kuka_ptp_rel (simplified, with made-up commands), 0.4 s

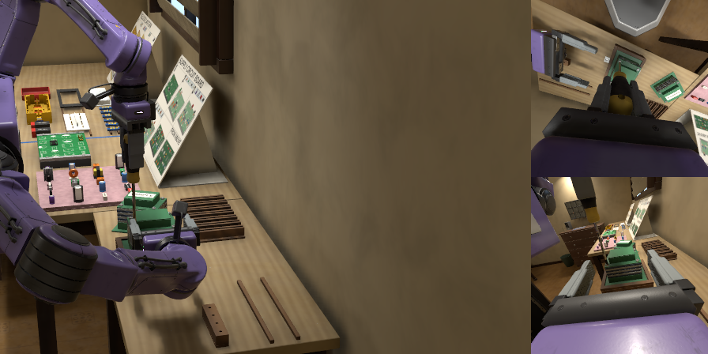R joints 82 77 68 122 22 -52 68, 380 -99 922, 2 100 0, 100 -2 0, 94. L joints 159 7 56 110 -2 -77 96, 342 -20 1035, 0 0 -100, -19 98 0, 31. Torso joints 676. Base. Camera 120 -1618 1591, 28 90 -35, 96 -29 2

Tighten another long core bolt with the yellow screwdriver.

R: PTP_REL {A1 -0.01, A2 -0.08, A3 0.01, A4 -0.12, A5 0.06, A6 -0.07, A7 0.04}
L: PTP_REL {A1 -3.06, A2 2.04, A3 2.16, A4 0.12, A5 -3.43, A6 -1.09, A7 -9.28}
L: GRIP(0.0)
